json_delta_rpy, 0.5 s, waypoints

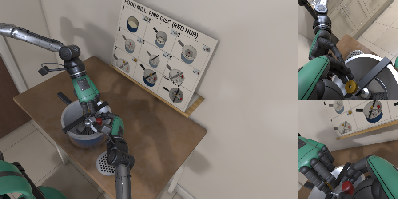R 427 -70 151, -14 90 -42, 99 16 0, 17, tips 15 30 124, 24 61 125, 7 62 126, -10 41 65, -21 39 59. L 425 4 151, -1 1 -100, 21 98 1, 31, tips 15 -24 124, 24 -70 125, 6 -70 125, -10 -41 65, -22 -40 58. Base. Camera 152 -478 804, 55 39 -74, 65 -75 10

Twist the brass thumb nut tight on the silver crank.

{"right": {"position": {"x": 0.1, "y": -0.5, "z": -0.1}, "grip": 0.15, "thumb": {"thumb_x": -0.4, "thumb_y": 2.2, "thumb_z": 0.4}, "index": {"index_x": 0.0, "index_y": 0.6, "index_z": 0.0}, "middle": {"middle_x": -0.2, "middle_y": -1.9, "middle_z": -1.1}, "ring": {"ring_x": -0.1, "ring_y": 0.1, "ring_z": -0.8}, "little": {"little_x": 0.2, "little_y": 0.0, "little_z": 0.1}}, "left": {"position": {"x": -0.9, "y": -1.4, "z": 1.4}, "rotation": {"roll": -0.8, "pitch": 0.0, "yaw": 44.9}, "thumb": {"thumb_x": 0.2, "thumb_y": -0.3, "thumb_z": 0.0}, "index": {"index_x": 0.0, "index_y": 0.5, "index_z": 0.0}, "ring": {"ring_x": 0.0, "ring_y": 0.0, "ring_z": 0.8}, "little": {"little_x": 0.3, "little_y": 0.0, "little_z": 0.5}}, "base": {"forward": 0.0, "left": 0.2, "turn_left": 0.0}}
